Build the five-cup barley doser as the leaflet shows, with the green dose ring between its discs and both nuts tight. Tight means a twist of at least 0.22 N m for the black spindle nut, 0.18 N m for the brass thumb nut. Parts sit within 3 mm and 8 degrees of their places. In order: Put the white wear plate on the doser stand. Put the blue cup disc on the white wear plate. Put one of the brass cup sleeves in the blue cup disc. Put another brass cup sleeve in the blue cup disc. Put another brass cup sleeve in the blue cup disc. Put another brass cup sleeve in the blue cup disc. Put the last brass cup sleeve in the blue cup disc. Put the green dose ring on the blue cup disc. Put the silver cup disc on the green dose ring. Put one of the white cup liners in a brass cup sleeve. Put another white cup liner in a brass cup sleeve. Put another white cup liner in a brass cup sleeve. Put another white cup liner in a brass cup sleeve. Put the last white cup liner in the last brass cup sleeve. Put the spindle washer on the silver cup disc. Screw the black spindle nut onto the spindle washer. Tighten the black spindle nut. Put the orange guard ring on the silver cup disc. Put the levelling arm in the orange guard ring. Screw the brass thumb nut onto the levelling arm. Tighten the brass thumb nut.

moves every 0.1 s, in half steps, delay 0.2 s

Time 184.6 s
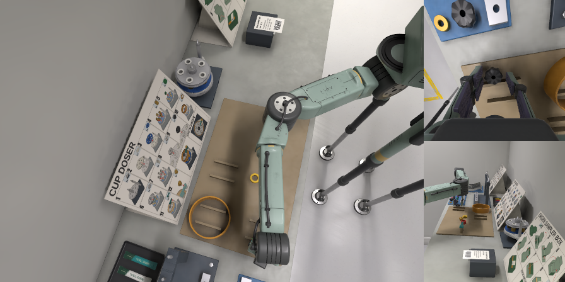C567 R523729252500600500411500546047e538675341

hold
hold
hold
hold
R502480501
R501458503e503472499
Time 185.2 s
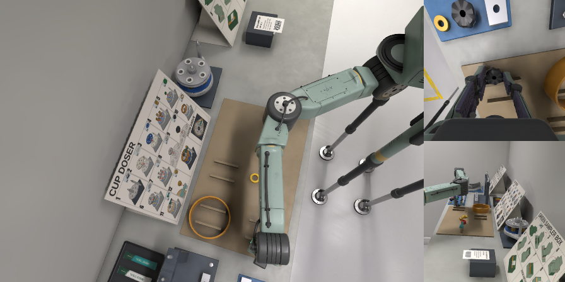C567 R523729252500600500411500546035e538675341

R494440515500498500500
R489430534500496500500
R478432565500486500500
R467438591501472498500e482472580
R463446608501462498500e483476597
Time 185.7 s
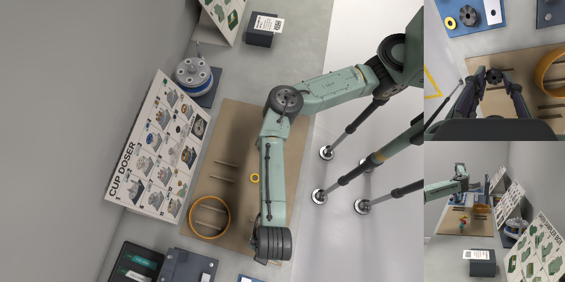C567 R522715257500600499410500544035e537668347

R463456612501458498500e487482598
R461462614503454499500e493486596
R460466616503452499500e498486595
R458470619501450498500e508472602
R457474621500448500500e514476601
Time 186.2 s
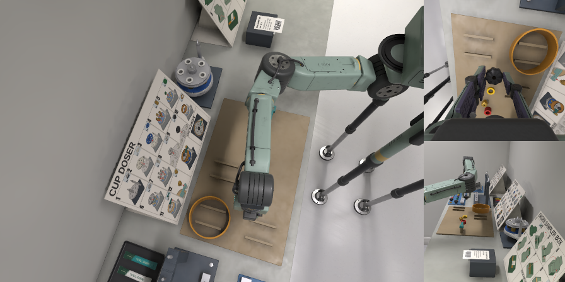C567 R511703286500600500400500508035e534662374

R460476620500448500500e513492591
R462478617501448498500e521488587
R459478617503448499500e527478581
R460480620502448501500e528488577
R459482617500448500500e523504569
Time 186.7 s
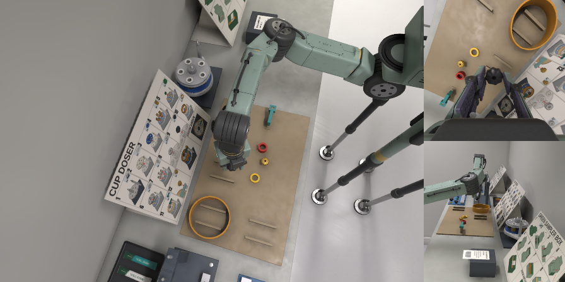C567 R500696318500600499408500460035e539657399

R458486619501446498500e530494566
R459486617503446499500e533486558
R460484620502446501500e532494556
R460488620500448500500e528506551
R459490622500448500500e524506543
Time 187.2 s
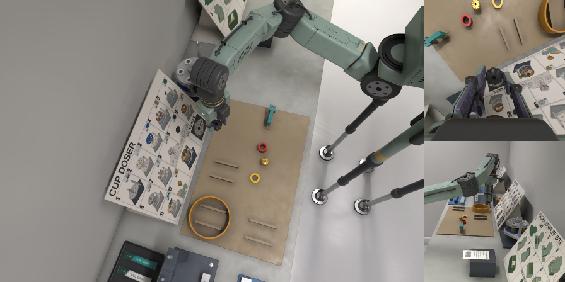C567 R490692347500600500434500425035e545656414

R458492619502448501500e528486533
R459494617502448501500e525486527
R460496620502450501500e516500523
R459500617502454501500e509506516
R462506610502460501500e505508511
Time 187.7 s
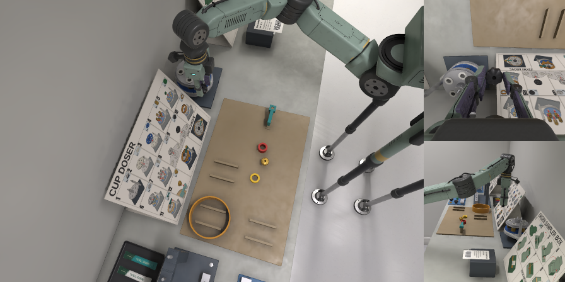C567 R478689383501600500481500402035e553656426

R466510600502468501500e501510506
R476516568502482501500
R484520538
R493514514
hold
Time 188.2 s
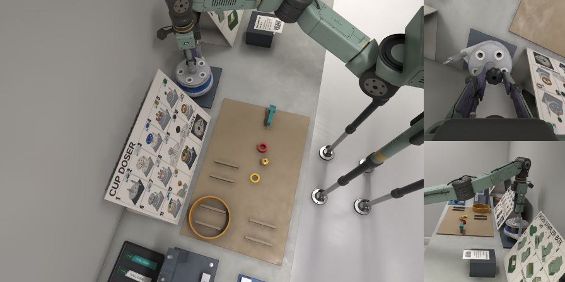C567 R470691406501600500508499400035e553658427

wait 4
R500500500
hold
hold
R500502500
hold
R503506499
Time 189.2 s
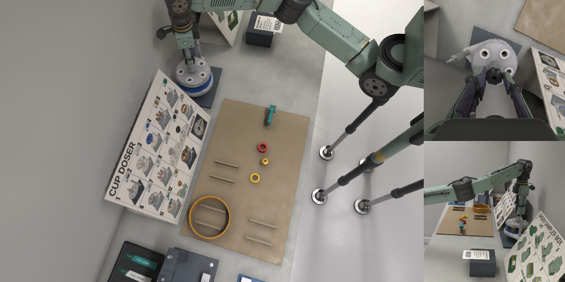C567 R469693408500600500509500400035e553659427

R503508499
R500508500
R499510502
R500510500
R500510500
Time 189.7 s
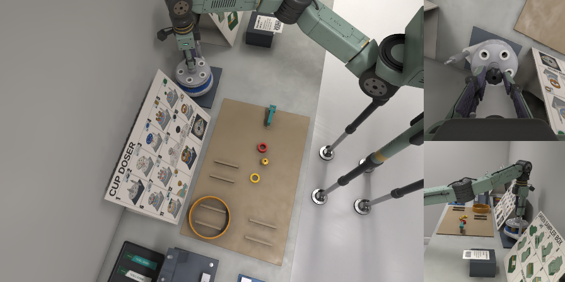C567 R470694408500600500509500400035e553660428

R500508500
R500504500
hold
hold
R498502499500550500500e503494499
R498502499500600500500
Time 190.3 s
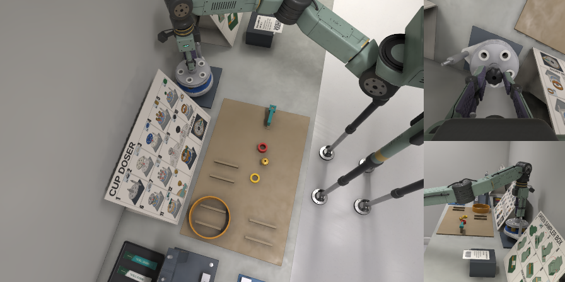C567 R470696408500600500509500400035e554661429

R498502499500616500500e501494498
R498502499500620500500
R497502501500622500500e501492498
R497502501500620500500
R497502501500620500500e501494498
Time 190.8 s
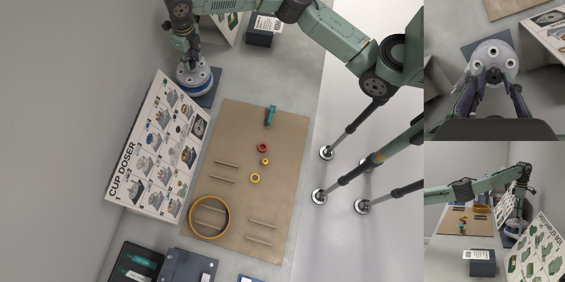C567 R469696408500600500427500432035e554659428

R497502501500618500500
R497502501500620500500e504488498
R499502502500620500500
R499502502500622500500
R499502502500622500500e503492499
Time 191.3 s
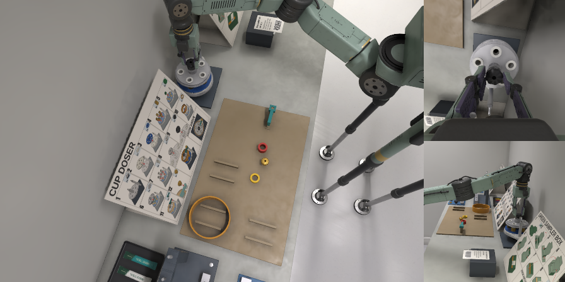C567 R469696408500600500407500536035e554657428

R499502502500620500500
R499502502500620500500e506488499
R499502502500620500500
R501502503500620500500e506486499
R502502501500620500500
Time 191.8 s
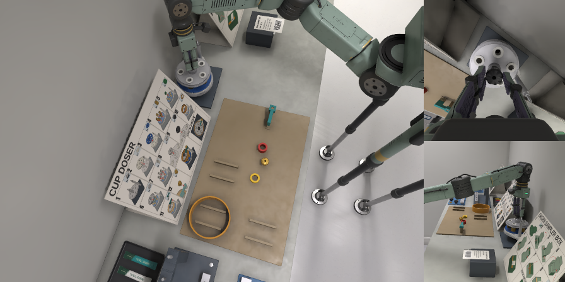C567 R469696409500600500492500600035e555654428

R502502501500620500500e506486499
R500502500500620500500
R500502500500622500500e505484496
R500502500500622500500
R500502500500620500500e507486497
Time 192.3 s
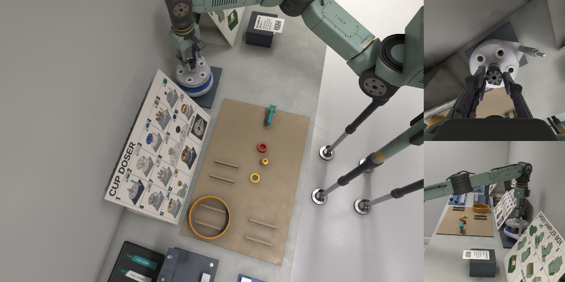C567 R469696409500600500586500551035e556651427

R501502498500622500500
R501502498500620500500e506484494
R501502498500618500500
R501502498500614500500e503484492
R498502499500568500500
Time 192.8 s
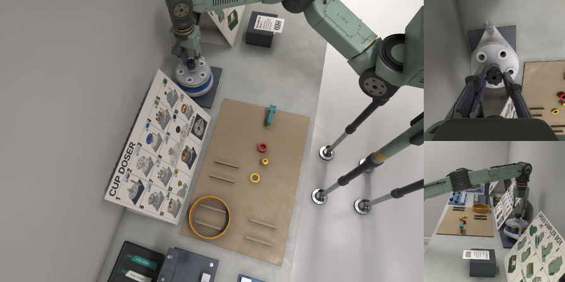C567 R470696409500600500583500444035e558647426

R498502499500524500500
R500502500500504500500
hold
hold
R500502500500498500510
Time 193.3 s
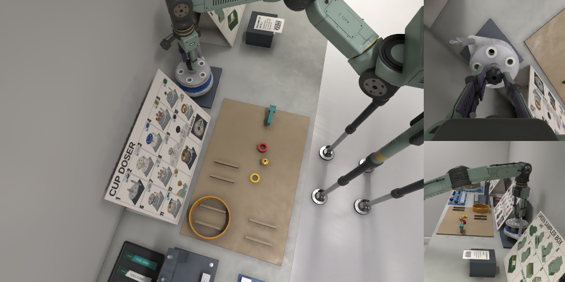C567 R470696409500600500552500415035e558645425

hold
hold
hold
R498500499500492500500
R498500499500450500500
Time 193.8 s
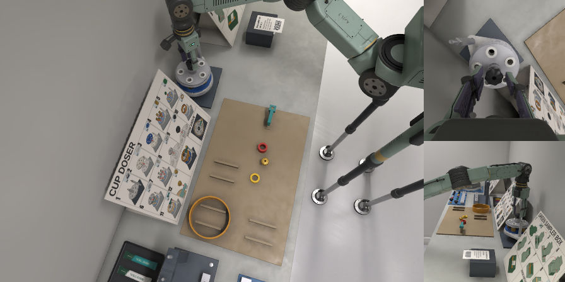C567 R470696408500600500553500415045e558646425

R498500499500406500500e497510505
R499500502500386500500
R500500500500382500500e497514505
R500502500500380500500
R500500500500382500500e497514505
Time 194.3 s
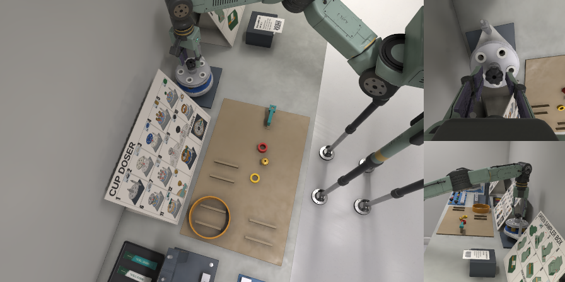C567 R469696408500600500595500468045e557648426

R500500500500380500500
R500500500502380501500e497512505
R500502500502382501500
R500500500500382500500e496510502
R499500502500382500500
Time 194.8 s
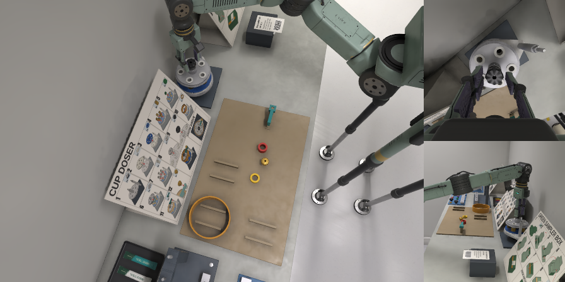C567 R469697408499600500562501579045e556653428

R500500500500380500500e494512501
R500502500501382498500
R498500499500380500500e497506498
R498500499500382500500
R500498500502380501500
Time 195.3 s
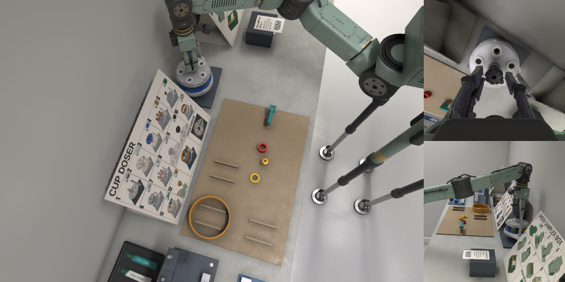C567 R469697408500600499457501590045e555656428

R500500500500380500500e497510501
R500502500500378500500
R500500500500380500500e496508499
R500500500500380500500e500504500
R500500500500382500500
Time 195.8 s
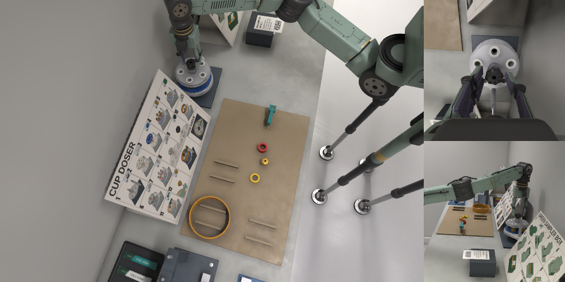C567 R469697408501600500400501500045e554659428

R500500500500380500500e502506501
R500500500500380500500
R500500500500380500500e502504501
R500500500500382500500
R500500500500390500481
